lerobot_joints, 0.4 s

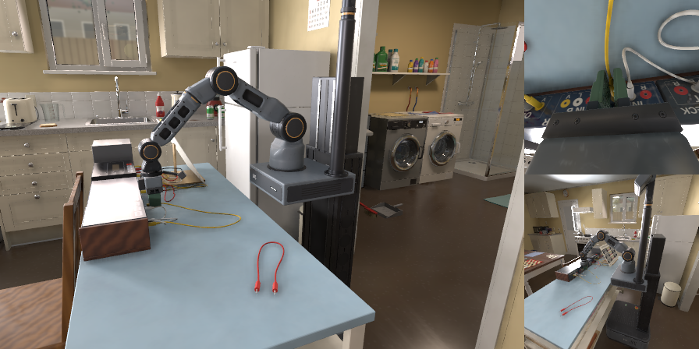R joints 1 51 86 0 43 1, 579 -9 50, -1 0 -100, 3 100 0, 11. Torso joints 527. Base. Camera 704 1126 472, -41 -87 -28, -90 43 1
{"j1.pos": 1.1, "j2.pos": 51.0, "j3.pos": 86.2, "j4.pos": 0.1, "j5.pos": 43.4, "j6.pos": 0.7, "grip.pos": 11, "t1.pos": 527.5, "forward.pos": 0.0, "left.pos": 0.0, "turn_left.pos": 0.0}

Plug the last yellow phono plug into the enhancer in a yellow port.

{"j1.pos": 0.9, "j2.pos": 52.5, "j3.pos": 83.2, "j4.pos": -0.5, "j5.pos": 44.7, "j6.pos": 1.3, "grip.pos": 0, "t1.pos": 527.5, "forward.pos": 0.0, "left.pos": 0.0, "turn_left.pos": 0.0}
